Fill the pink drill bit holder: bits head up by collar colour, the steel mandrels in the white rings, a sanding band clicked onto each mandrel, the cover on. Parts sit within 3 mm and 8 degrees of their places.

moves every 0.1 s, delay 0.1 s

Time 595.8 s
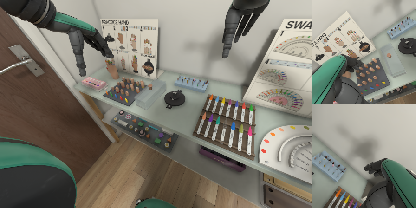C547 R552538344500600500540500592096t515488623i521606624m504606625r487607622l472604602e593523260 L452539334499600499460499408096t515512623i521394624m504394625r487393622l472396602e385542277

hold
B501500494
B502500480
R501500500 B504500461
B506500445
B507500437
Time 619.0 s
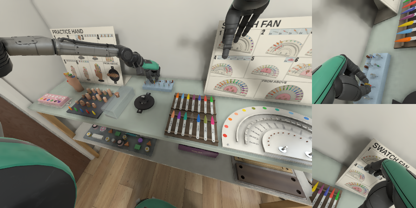C547 R552538344500600500540500592096t515488623i521606624m504606625r487607622l472604602e593523260 L489589378498598519413508451000t515461625i516443626m507456569r490459562l479460556e413513303

hold
L500491499
L499480499
L496465499501498500500
L491457497500496500500
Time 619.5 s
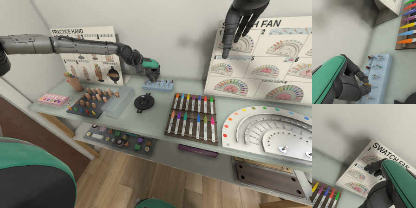C547 R552538344500600500540500592096t515488623i521606624m504606625r487607622l472604602e593523260 L489584378498598519413508451000t515461625i516443626m507456569r490459562l479460556e412511301

L477457494500493500500
L462465491500492500500
L450477489500490500500
L445487489499490500500
L443495488499489501500
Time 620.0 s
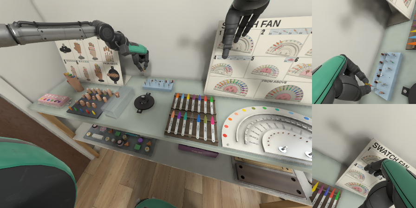C547 R552538344500600500540500592096t515488623i521606624m504606625r487607622l472604602e593523260 L473567374496598519421509440000t515461625i516443626m507456569r490459562l479460556e396512289

L442498487499489501500
L442500487499488501500
L443501489499488500500
L443501491499487501500t502494498
L442501492499487501500
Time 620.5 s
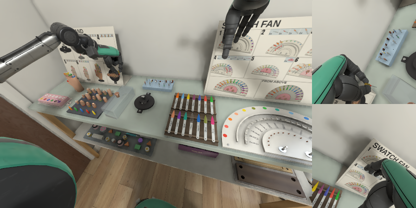C547 R552538344500600500540500592096t515488623i521606624m504606625r487607622l472604602e593523260 L445566368494598518434510426000t515461625i516444626m507456569r490459562l479460556e386549276

L440501492499487502500
L440501493499487502500
L440501495499486501500
L440501497499486501500
L440502498499487501500
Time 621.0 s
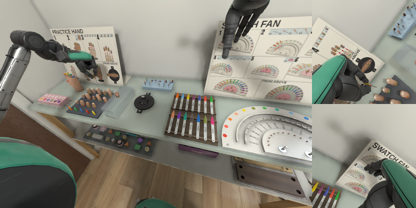C547 R552538344500600500540500592096t515488623i521606624m504606625r487607622l472604602e593523260 L416566365490598516452509413000t515461625i516443626m507456569r490459562l479460556e388565268

L440501499499487501500e498503491
L440501499499487501500
L440500500499487501500
L440501501500487501500
L441501502500487501500
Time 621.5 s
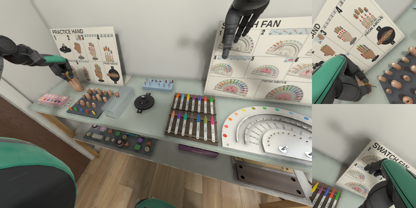C547 R552538344500600500540500592096t515488623i521606624m504606625r487607622l472604602e593523260 L387567364487598512472508404000t515461625i516443626m507456569r490459562l479460556e387566266

L441501502500487501500
L441500502500488501500
L441501502500489501500
L441503501500489501500
L442509501500489501500
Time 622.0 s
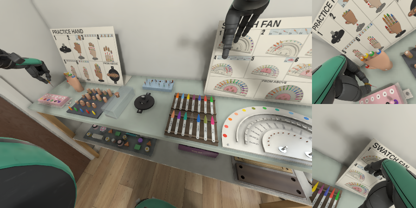C547 R552538344500600500540500592096t515488623i521606624m504606625r487607622l472604602e593523260 L358567365485598509492508401000t515461625i516443626m507456569r490459562l479460556e386561268

L446516501500490502500
L458528501500492502500
L472536501500493501500e500503497
L486534501
L495526500
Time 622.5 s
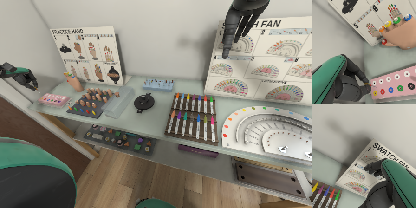C547 R552538344500600500540500592096t515488623i521606624m504606625r487607622l472604602e593523260 L337579365483598506507507401000t515461625i516443626m507456569r490459562l479460556e385558269

L499513500501500501500
hold
hold
hold
hold
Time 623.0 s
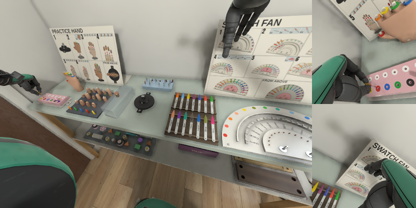C547 R552537344500600500540500592096t515488623i521606624m504606625r487607622l472604602e593523260 L336584365482598507507508401000t515461625i516443626m507456569r490459562l479460556e386560269

L500501499
L499502498
L499503498
L499504499
L500504500
L500503500
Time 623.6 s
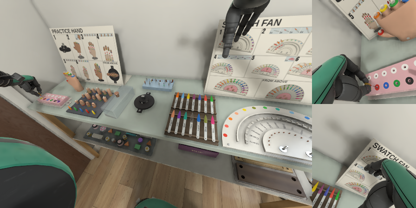C547 R552537344500600500540500592096t515488623i521606624m504606625r487607622l472604602e593523260 L336586364482598506507508401000t515461625i516443626m507456569r490459562l479460556e386561268

L500502500
L500504500
L500505500
L500505500
L500505500
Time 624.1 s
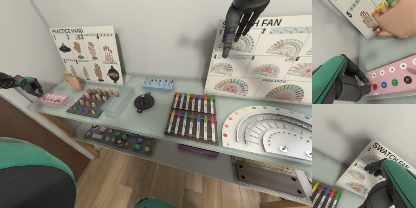C547 R552537344500600500540500592096t515488623i521606624m504606625r487607622l472604602e593523260 L336588364482598506507508401000t515461625i516443626m507456569r490459562l479460556e386562268

L500505499
L500504499
hold
hold
hold
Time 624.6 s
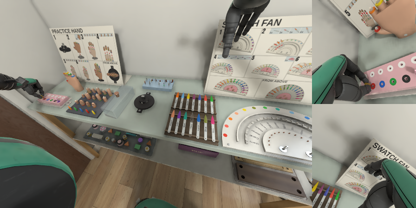C547 R552537344500600500540500592096t515488623i521606624m504606625r487607622l472604602e593523260 L336589364482598507507508401000t515461625i516443626m507456569r490459562l479460556e386562268

Lt500498499i500503499
Lt500501500i500501500
Li500499500
Lt500501500i500498500
Lt500502500i500497500
Lt501503500i500497500
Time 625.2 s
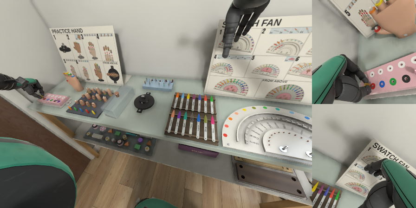C547 R552537344500600500540500592096t515488623i521606624m504606625r487607622l472604602e593523260 L336589364482598507507508401000t515463625i516442626m507456569r490459562l479460556e386562268

Lt500505500i499496500m500500502r500500502l500500501
Li499498500l500500502
Lt500502500m500500502r500501503
Li500501500m500500502r500500502l500500502
L500495500i500500499m500500502r500500502
L500486500m500500502r500500501
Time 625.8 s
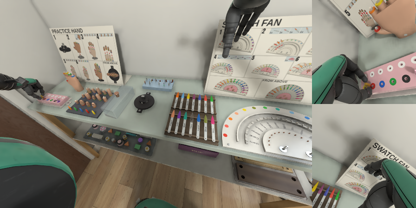C547 R552537344500600500540500592096t515488623i521606624m504606625r487607622l472604602e593523260 L336589364482598506507508401005t515467625i515439626m507457572r490459565l479460558e386562268

L503472500500502500500i500499500l500501501
L508460499500505500500m500500501
L519455499500507500500
L532458498500509500500
L545469497500510500500
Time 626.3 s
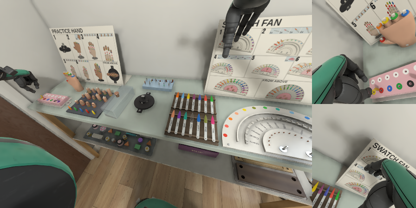C547 R552537344500600500540500592096t515488623i521606624m504606625r487607622l472604602e593523260 L341573364483598508500508400005t515467625i516438626m507456574r490459566l478461559e385558269

L553482496500511500500
L557491496499511500500e502512491
L558496496499512499500e502511492
L558498497500513499500e503510494
L559501497500513499500e503510496
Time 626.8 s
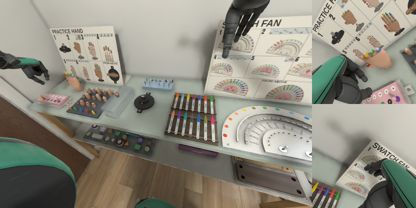C547 R552538344500600500540500592096t515488623i521606624m504606625r487607622l472604602e593523260 L368566363484598511481508402005t515467625i516438626m507456574r490459566l478461559e386564265

L559500498500513499500
L559500498499514499500
L559499500499514499500
L560500502500514499500
L560500504500514499500
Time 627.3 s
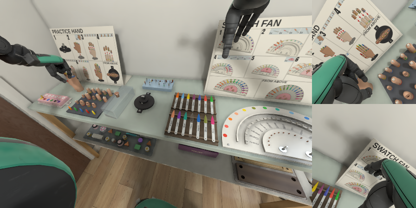C547 R552538344500600500540500592096t515488623i521606624m504606625r487607622l472604602e593523260 L397566363486598514459507409005t515467625i516438626m507456574r490459566l478461559e387566266

L559500505500514499500
L558500507500514499500
L558500509500514499500
L559500511500513499500e496470516
L559500513501513499500e496459518
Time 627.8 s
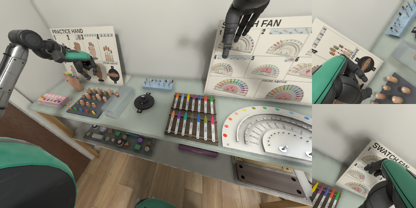C547 R552538344500600500540500592096t515488623i521606624m504606625r487607622l472604602e593523260 L426566367490598516439507421005t515467625i516438626m507456574r490459566l478461559e386556273

L556500513501513499500
L549500513501512499500
L543500514501510499500e508414515
L545500516501509499500e522420520
L554504517500510498500
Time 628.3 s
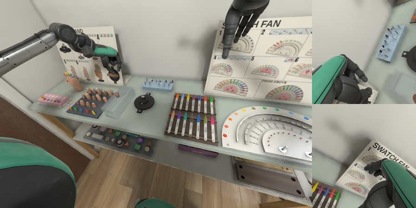C547 R552538344500600500540500592096t515488623i521606624m504606625r487607622l472604602e593523260 L451567373493598518425506434005t515467625i516438626m507456574r490459566l478461559e390520282

L555511518501511498500
L552520517501511498500
L540532513501509499500
L527540508501508499500
L512538504
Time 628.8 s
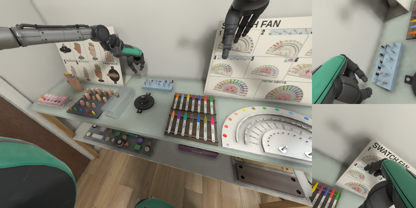C547 R552538344500600500540500592096t515488623i521606624m504606625r487607622l472604602e593523260 L474577381496598518415506448005t515467625i516438626m507456574r490459566l478461559e406511297

L504528502
L500514501501500499500
L500506500
hold
hold
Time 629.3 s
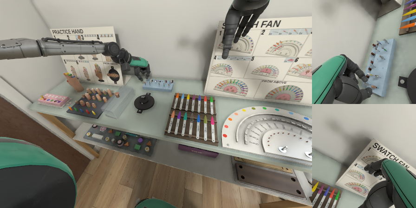C547 R552538344500600500540500592096t515488623i521606624m504606625r487607622l472604602e593523260 L477586382498598519413508451005t515467625i516438626m507456574r490459566l478461559e407514300

hold
L499504500
L499508499
L500511499
L500511499
L500508500
